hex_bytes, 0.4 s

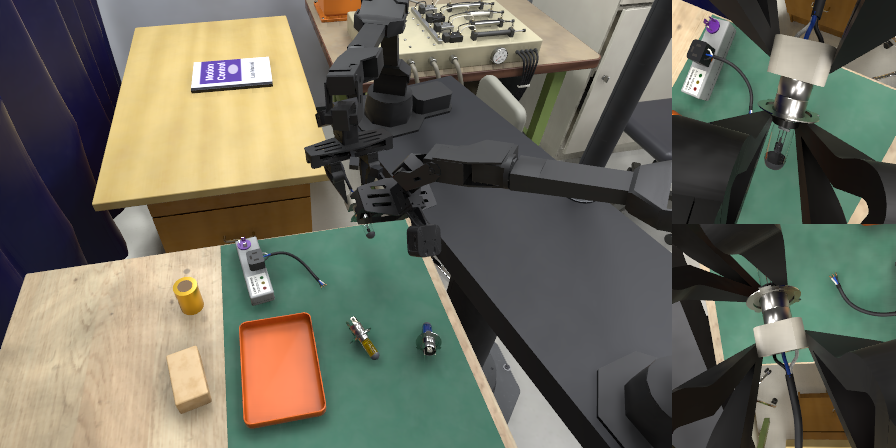R 32 563 633, 10 97 -22, -93 1 -37, 34. L 52 583 585, -46 85 27, 84 32 44, 18. Camera 716, 0 71 70, 100 0 0

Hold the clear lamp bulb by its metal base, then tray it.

7FB76B7FB8227F4802A3680E88E7D07E68437F9E0F
